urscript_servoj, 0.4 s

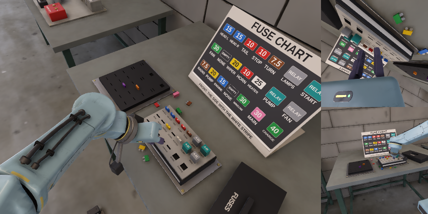R joints -94 15 -44 106 -52 65 11, 403 312 83, 60 -24 -77, -46 68 -57, 23. Torso joints 313. Base. Camera 253 67 585, 37 51 -78, 82 -57 2
servoj([-1.6342, 0.2664, -0.7680, 1.8527, -0.9042, 1.1317, 0.1939])
rq_move(175)
set_torso([0.313])
set_base([0.000, 0.000, 0.0000])

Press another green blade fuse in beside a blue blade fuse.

servoj([-1.5606, 0.2831, -0.7667, 1.7740, -0.6142, 1.2092, 0.5295])
set_base([0.000, 0.000, 0.0003])
